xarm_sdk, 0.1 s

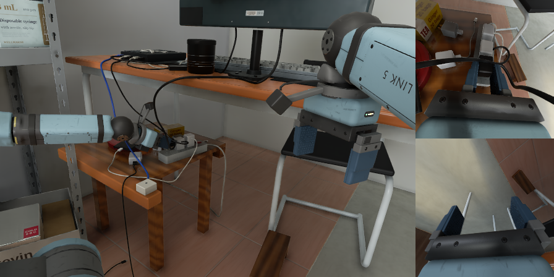R 605 29 264, 0 0 -100, 0 100 0, 94. L 523 641 76, 85 28 -46, 31 -95 0, 26. Camera 257 -249 444, 41 84 -36, 90 -43 4
right.set_servo_cartesian([605.3, 29.3, 264.1, -180.0, 0.0, 180.0])
right.set_gripper_position(850)
left.set_servo_cartesian([523.1, 641.0, 76.0, -179.7, -62.8, 17.7])
left.set_gripper_position(237)

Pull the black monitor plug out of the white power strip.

right.set_servo_cartesian([605.4, 29.2, 264.2, -180.0, 0.0, 180.0])
left.set_servo_cartesian([520.7, 639.7, 76.2, -179.8, -62.8, 17.8])
left.set_gripper_position(0)
